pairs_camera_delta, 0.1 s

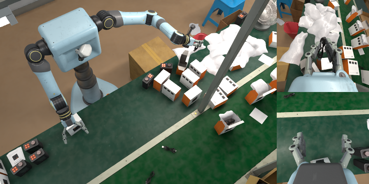R -349 262 1333, 32 88 35, -85 43 -31, 104. L 421 -338 1610, 79 0 62, 52 55 -66, 16. Camera 1489, -1 -48 -88

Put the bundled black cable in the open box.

R: position x=+0 y=+0 z=+0 | L: position x=-36 y=+2 z=-24 rotation rx=+1.8 ry=+5.8 rz=-7.3 grip=-15
